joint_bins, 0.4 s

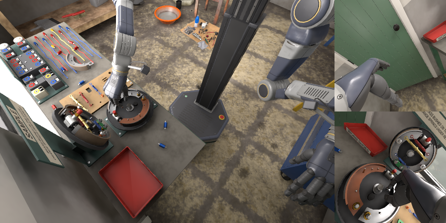R joints 60 66 -100 99 41 -59 47, 514 -219 64, -5 0 -100, 100 6 -5, 7, tips 15 31 125, 16 62 126, 6 44 74, -10 40 66, -21 39 60. L joints 58 17 -12 114 39 -86 -32, 442 404 164, 29 0 -96, -96 0 -29, 96, tips 15 12 123, 21 -106 124, 4 -106 125, -13 -107 122, -28 -104 102. Torso joints 602. Base. Camera 700 138 640, -40 -27 -88, -59 81 2

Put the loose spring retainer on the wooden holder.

125 127 129 127 126 127 130 19 128 128 128 128 128 128 128 128 128 128 128 128 128 128 128 128 128 128 128 128 128 128 255 128 128 128 128 128 128 128 128 128 128 128 128 128 128 128 128 128 128 128
